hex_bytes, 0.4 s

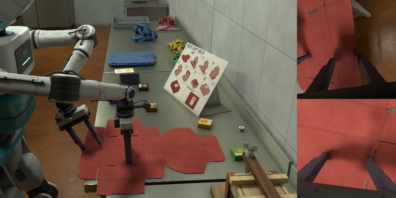R -86 735 1164, 3 100 0, 9 0 -100, 103. L -243 736 1226, 44 90 2, -90 44 -4, 64. Base. Camera 750, 0 40 92, 100 1 0

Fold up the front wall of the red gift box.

8008008008008008003028036A468682F7F7808AFF800800800
